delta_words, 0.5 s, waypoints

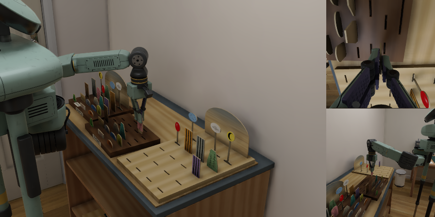R -86 658 1340, 0 100 0, 85 0 53, 3. Base. Camera 784, 0 42 91, 100 -1 0

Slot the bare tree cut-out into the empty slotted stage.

R left 76 up 2 away 89 cw 1 close 3 B500500500
